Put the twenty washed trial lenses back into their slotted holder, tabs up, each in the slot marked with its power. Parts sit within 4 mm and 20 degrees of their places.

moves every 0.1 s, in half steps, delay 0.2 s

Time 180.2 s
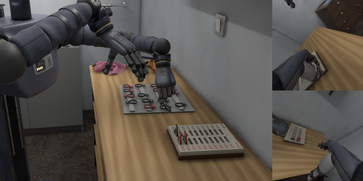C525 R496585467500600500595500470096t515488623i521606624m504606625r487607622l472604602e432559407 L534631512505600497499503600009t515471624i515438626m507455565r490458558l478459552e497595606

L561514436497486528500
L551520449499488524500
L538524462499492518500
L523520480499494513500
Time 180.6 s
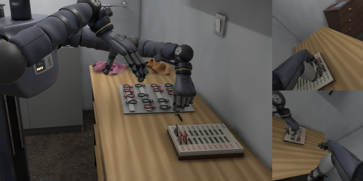C525 R496585467500600500595500470096t515488623i521606624m504606625r487607622l472604602e432559407 L546635498481598496489502599009t515471624i515438626m507455565r490458558l478459552e501595583

L510514493499496507500
L504508499
L500504500500500500500
hold
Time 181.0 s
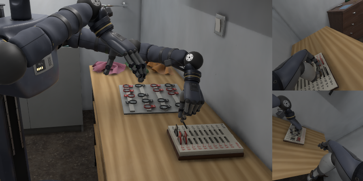C525 R496585467500600500595500470096t515488623i521606624m504606625r487607622l472604602e432559407 L548637496477597494487503599009t515471624i515438626m507455565r490458558l478459552e501595575

L500500500
hold
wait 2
L500520500
L499538501
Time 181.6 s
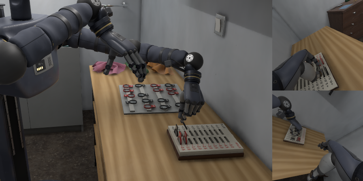C525 R496585467500600500595500470096t515488623i521606624m504606625r487607622l472604602e432559407 L548637496477597494487502599009t515471624i515438626m507455565r490458558l478459552e501595575

L499534501
L501516501
L504506501
L507504501t501493499
